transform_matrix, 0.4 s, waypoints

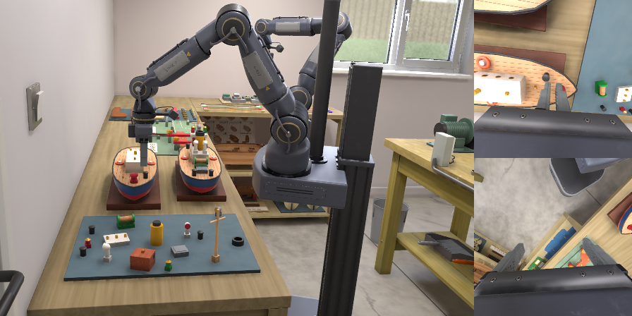R 228 -421 325, 0 1 -100, 43 90 1, 110. L 480 305 144, 0 0 -100, -35 94 0, 9. Base. Camera 4 1571 563, 15 -95 -28, -98 -17 6
right matrix: -0.904 0.428 0.002 0.228 0.428 0.904 0.006 -0.421 0.001 0.007 -1.000 0.325; gripper: 0.110
left matrix: -0.935 -0.353 0.001 0.480 -0.353 0.935 -0.005 0.305 0.000 -0.005 -1.000 0.144; gripper: 0.009
base: 0.000 0.000 0.000

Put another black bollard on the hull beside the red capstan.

right matrix: -0.904 0.428 0.002 0.228 0.428 0.904 0.006 -0.420 0.000 0.006 -1.000 0.325
left matrix: -0.886 -0.463 -0.002 0.492 -0.463 0.886 -0.003 0.452 0.003 -0.002 -1.000 0.117; gripper: 0.034
